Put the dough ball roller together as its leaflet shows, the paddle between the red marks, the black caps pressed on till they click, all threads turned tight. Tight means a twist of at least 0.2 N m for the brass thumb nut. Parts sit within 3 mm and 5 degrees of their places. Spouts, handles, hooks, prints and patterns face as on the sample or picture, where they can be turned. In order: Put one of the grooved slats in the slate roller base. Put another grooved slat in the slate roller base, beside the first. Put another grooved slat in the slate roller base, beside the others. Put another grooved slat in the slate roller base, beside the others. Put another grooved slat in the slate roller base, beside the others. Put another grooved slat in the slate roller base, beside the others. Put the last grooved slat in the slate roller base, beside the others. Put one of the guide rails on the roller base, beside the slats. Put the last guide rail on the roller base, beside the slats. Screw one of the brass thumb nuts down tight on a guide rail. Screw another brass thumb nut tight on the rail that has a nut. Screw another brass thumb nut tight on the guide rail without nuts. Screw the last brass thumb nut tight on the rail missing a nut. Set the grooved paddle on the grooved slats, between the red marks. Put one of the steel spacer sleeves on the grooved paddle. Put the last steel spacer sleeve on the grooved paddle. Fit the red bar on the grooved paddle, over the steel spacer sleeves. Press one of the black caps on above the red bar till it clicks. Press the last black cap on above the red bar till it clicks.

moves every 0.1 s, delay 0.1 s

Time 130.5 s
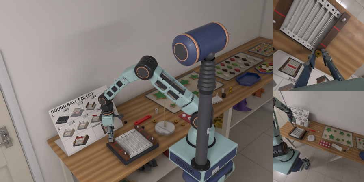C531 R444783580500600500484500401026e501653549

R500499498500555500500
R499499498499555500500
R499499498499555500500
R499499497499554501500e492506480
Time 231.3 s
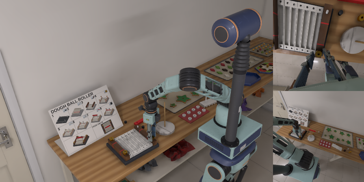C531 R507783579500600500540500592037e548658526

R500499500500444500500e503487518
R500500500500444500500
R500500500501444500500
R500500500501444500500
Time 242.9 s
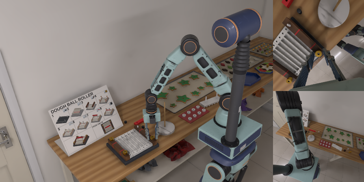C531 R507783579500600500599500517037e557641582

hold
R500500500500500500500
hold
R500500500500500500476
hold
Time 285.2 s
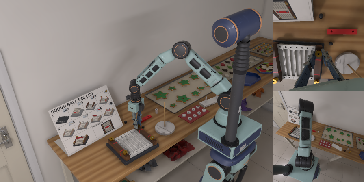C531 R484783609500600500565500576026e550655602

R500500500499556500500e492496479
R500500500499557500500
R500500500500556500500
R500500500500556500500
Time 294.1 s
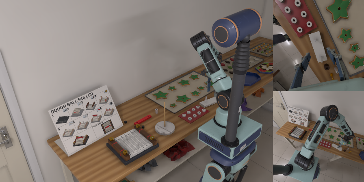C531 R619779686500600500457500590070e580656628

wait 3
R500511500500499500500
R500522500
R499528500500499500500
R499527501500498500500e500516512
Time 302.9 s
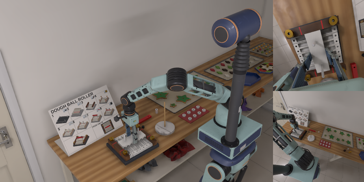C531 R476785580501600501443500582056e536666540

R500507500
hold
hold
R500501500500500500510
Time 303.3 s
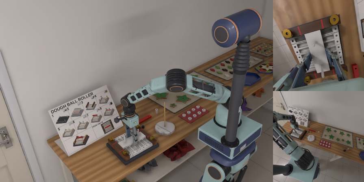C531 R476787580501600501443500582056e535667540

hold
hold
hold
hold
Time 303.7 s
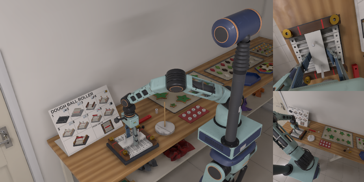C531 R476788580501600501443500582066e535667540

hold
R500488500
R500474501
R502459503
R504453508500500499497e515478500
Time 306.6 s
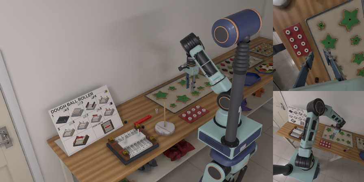C531 R583768689500600500447500585042e564652614

R561502528e525514532
R561502528501501499496
R561502528
R561503529
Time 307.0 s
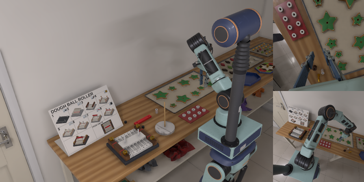C531 R609769701500600500448500585038e576658628

R561503529500500500500
R561503528500501500496
R558507526
R552512524e538532522
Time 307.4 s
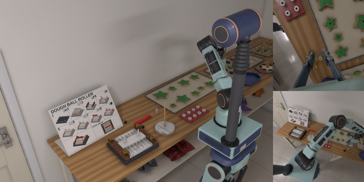C531 R635770714500600499448501586034e593668641

R537521517
R522528511
R509526506
R502517502
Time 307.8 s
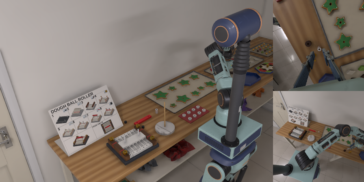C531 R650780720500600499449501586034e607681649

R500508500
hold
hold
hold
hold
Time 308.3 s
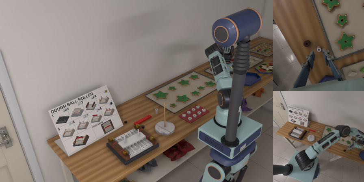C531 R650783720500600500449500586034e607684650

hold
hold
R499508500500500500494
R499516501500500500491
R499519501
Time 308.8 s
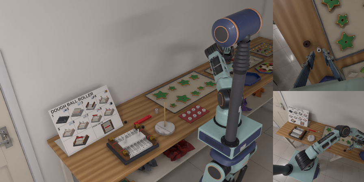C531 R649786720500600500449500586031e607684650

R500516502
R500514501
R499513500
R499512500
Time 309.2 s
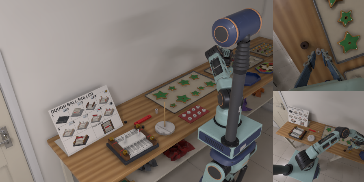C531 R650792721500600500449500586025e608688651

R500510500
hold
R500501500
hold
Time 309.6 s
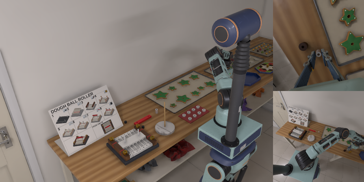C531 R649796721500600500449500586025e608690652

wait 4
R500500500500500500483
hold
hold
hold
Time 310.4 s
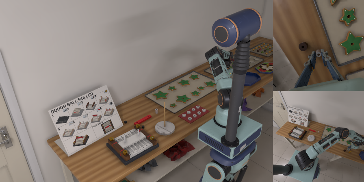C531 R649796721500600500449500586018e608690652

hold
hold
hold
hold
R500491500
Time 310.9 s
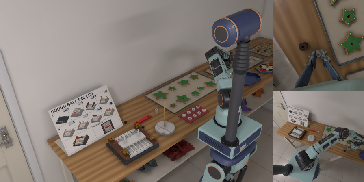C531 R649796721500600500449500586018e608690652

R498480499
R490468494
R479463487
R466463478e465461481
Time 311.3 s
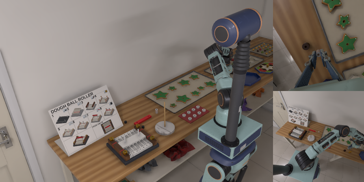C531 R647786719500600500449500586018e606684650

R455467472e458460475
R449473468e459462471
R448477467499499500500e462464468
R446480466e464468466
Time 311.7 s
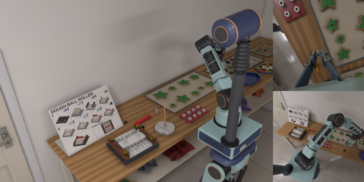C531 R627773707501600501448500586018e590667639

R446481466
R445482466
R446482466
R446482466499499501500
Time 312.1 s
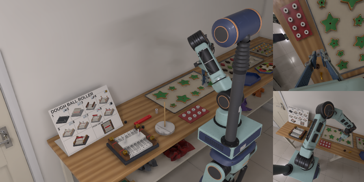C531 R604764692501600501448499585018e575653623

R445481466e480480458
R445481466
R445482466499499500500
R446482466
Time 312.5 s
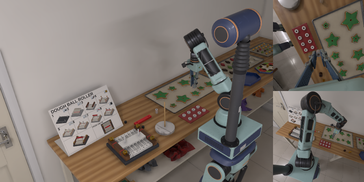C531 R581756677500600501447499585018e567643604

R446481466
R447482466
R447483465499499500500e494493466
R447485464e495495468
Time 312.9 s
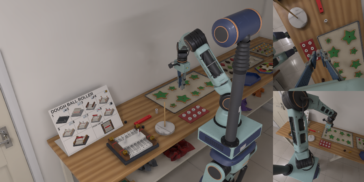C531 R558748662501600501446499584018e565637586

R447487463499499501500e497496470
R448489461
R449490460
R450493457
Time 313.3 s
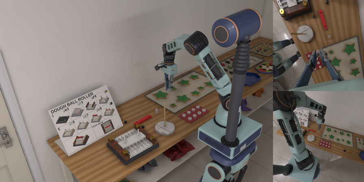C531 R535743646500600501445500583018e563635572

R451496455499499501500
R453500454
R455504452499499500500e491507475
R458508450e489509474
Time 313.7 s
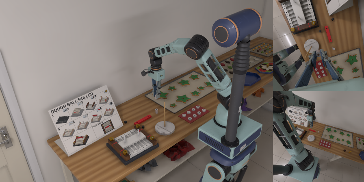C531 R515742626500600500444500583018e562636562

R460511449e490509475
R462515448499499501500e490511477
R464519450
R466524453
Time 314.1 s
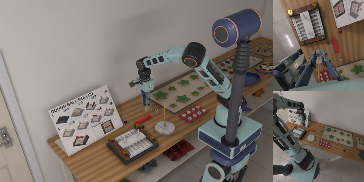C531 R498747604501600500443500582018e557640550

R470527459500499501500
R479531470
R487530482
R494523493
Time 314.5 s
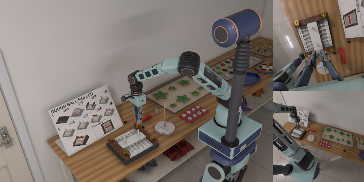C531 R487760588500600501442500582018e550648543

R498516498
R500508500
R501502500
hold
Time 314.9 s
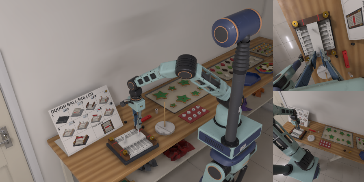C531 R486766587500600500443500582018e547651542

hold
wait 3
R500502500
R499505499
R499507499
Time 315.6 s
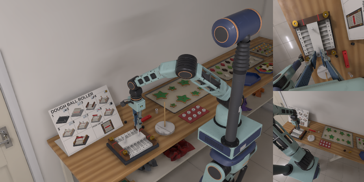C531 R486766587500600500443500582018e547651542

R500507500
hold
R500502500
hold
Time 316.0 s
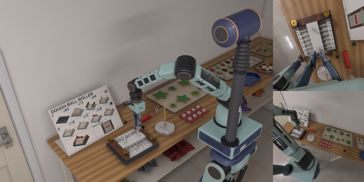C531 R486768587500600500443500582018e546652542

hold
R500506500
R500513500
R500517500
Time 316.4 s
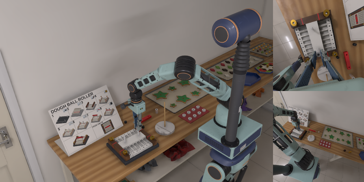C531 R486770587500600500443500582018e545652542

R500517500
R500517500
R500516500e492510498
R500512500
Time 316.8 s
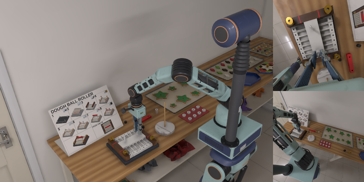C531 R486778587500600500443500582018e542656543

R500508500
R500504500
hold
hold
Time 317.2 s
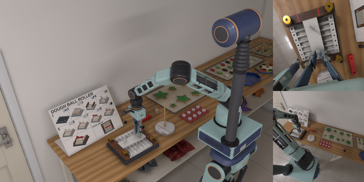C531 R486781587500600500443500582018e540658542

R500500500500500500511
hold
hold
hold
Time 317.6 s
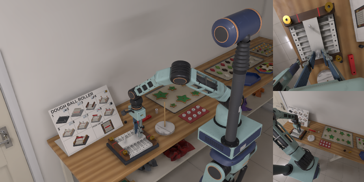C531 R486781587500600500443500582029e540658542

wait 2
R500491500
R500481501
R501471502
R503466506
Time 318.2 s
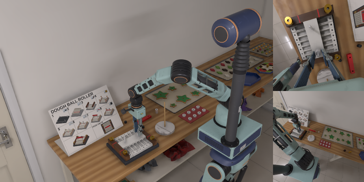C531 R486777587500600500443500582029e542656542

R508463518500499499500
R513463530500498499500
R515473537
R515486536500498500500
